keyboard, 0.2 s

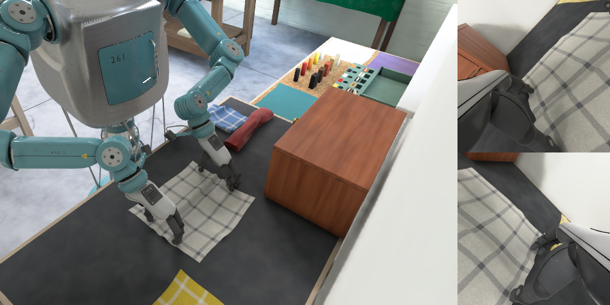R -118 662 456, 1 100 0, 82 -1 -57, 76, tips 15 1 125, 21 92 126, 4 92 125. L 6 674 640, 1 100 -1, -81 1 58, 96, tips 15 10 124, 21 -104 125, 4 -106 126. Base. Camera 687, 4 67 74, 100 -6 0

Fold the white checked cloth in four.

R> x1 L> r2 x1 middle 1 0 0
